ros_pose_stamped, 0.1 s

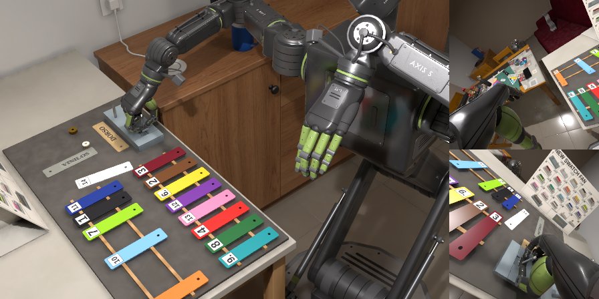R 295 -540 882, -2 -1 -100, 98 -19 -1, 7, tips 18 31 107, 19 61 109, 6 45 63, -10 43 56, -22 42 51. L 365 92 1192, 0 0 -100, -100 0 0, 96, tips 15 12 123, 21 -106 124, 4 -106 125, -13 -107 122, -28 -104 102. Base. Camera 1088 570 1945, -53 -54 -65, -67 74 -6
right_pose: {position: {x: 0.2949, y: -0.5395, z: 0.8821}, orientation: {x: -0.771, y: -0.637, z: 0.009, w: 0.002}}
right_gripper: {position: 0.0068}
right_thumb: {thumb_x: 0.0179, thumb_y: 0.0308, thumb_z: 0.1073}
right_index: {index_x: 0.0191, index_y: 0.0606, index_z: 0.1093}
right_middle: {middle_x: 0.0063, middle_y: 0.0445, middle_z: 0.0628}
right_ring: {ring_x: -0.0100, ring_y: 0.0430, ring_z: 0.0555}
right_little: {little_x: -0.0220, little_y: 0.0419, little_z: 0.0509}
left_pose: {position: {x: 0.3645, y: 0.0921, z: 1.1916}, orientation: {x: -0.708, y: 0.707, z: 0.001, w: 0.000}}
left_gripper: {position: 0.0960}
left_thumb: {thumb_x: 0.0150, thumb_y: 0.0120, thumb_z: 0.1231}
left_index: {index_x: 0.0211, index_y: -0.1057, index_z: 0.1242}
left_middle: {middle_x: 0.0040, middle_y: -0.1062, middle_z: 0.1253}
left_ring: {ring_x: -0.0125, ring_y: -0.1069, ring_z: 0.1215}
left_little: {little_x: -0.0281, little_y: -0.1044, little_z: 0.1022}
base: {forward: 0.0000, left: 0.0000, turn_left: 0.000}

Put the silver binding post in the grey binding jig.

right_pose: {position: {x: 0.2961, y: -0.5387, z: 0.8821}, orientation: {x: -0.771, y: -0.637, z: 0.009, w: 0.002}}
right_gripper: {position: 0.0000}
right_thumb: {thumb_x: 0.0181, thumb_y: 0.0414, thumb_z: 0.1006}
right_index: {index_x: 0.0206, index_y: 0.0480, index_z: 0.1022}
right_middle: {middle_x: 0.0063, middle_y: 0.0446, middle_z: 0.0627}
right_ring: {ring_x: -0.0102, ring_y: 0.0428, ring_z: 0.0556}
right_little: {little_x: -0.0215, little_y: 0.0415, little_z: 0.0513}
left_pose: {position: {x: 0.3646, y: 0.0921, z: 1.1916}, orientation: {x: -0.708, y: 0.707, z: 0.000, w: 0.000}}
